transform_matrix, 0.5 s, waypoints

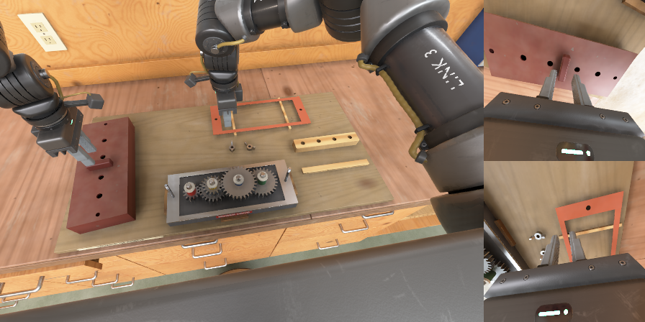R 586 -42 82, 0 0 -100, 100 0 0, 21. L 480 307 126, -1 1 -100, -99 -11 0, 31. Base. Head -9 57. Camera 120 -11 563, 54 -9 -84, -16 -99 0
right matrix: 0.003 1.000 0.004 0.586 1.000 -0.003 0.000 -0.042 0.000 0.004 -1.000 0.082; gripper: 0.021
left matrix: 0.109 -0.994 -0.005 0.480 -0.994 -0.109 0.006 0.307 -0.007 0.005 -1.000 0.126; gripper: 0.031
base: 0.000 0.000 0.000
head: -0.161 0.991

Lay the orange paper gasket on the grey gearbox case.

right matrix: 0.003 1.000 0.004 0.584 1.000 -0.003 0.000 -0.043 0.000 0.004 -1.000 0.036
left matrix: 0.110 -0.994 -0.003 0.480 -0.994 -0.110 0.008 0.307 -0.008 0.002 -1.000 0.126
